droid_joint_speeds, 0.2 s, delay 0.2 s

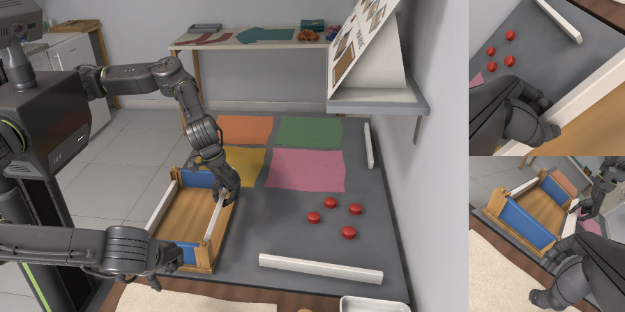R joints 102 61 -112 75 136 -73 -84, 526 -336 126, 0 0 -100, 5 100 0, 33, tips 12 16 104, 20 62 106, 6 62 105, -9 34 55, -18 32 50. L joints 97 4 -108 68 86 -71 68, 573 -43 94, -34 1 -94, -94 -3 34, 9, tips 13 -28 104, 20 -49 106, 5 -50 105, -9 -36 47, -18 -35 43. Torso joints 643. Base. Camera 814 -796 713, -21 83 -52, 98 21 -7

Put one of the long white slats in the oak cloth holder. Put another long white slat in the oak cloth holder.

[0.00, 0.00, 0.00, 0.00, 0.00, 0.00, 0.00, 0.59, 0.000, 0.000, 0.000, 0.000, 0.000, 0.000, 0.000, 0.000, 0.000, 0.000, 0.000, 0.000, 0.000, 0.000, 0.000, 0.04, 0.03, -0.07, 0.19, -0.18, 0.08, 0.23, 1.00, 0.000, 0.000, 0.000, 0.000, 0.000, 0.000, 0.000, 0.000, 0.000, 0.000, 0.000, 0.000, 0.000, 0.000, 0.000, 0.000, 0.000, 0.000, 0.00]
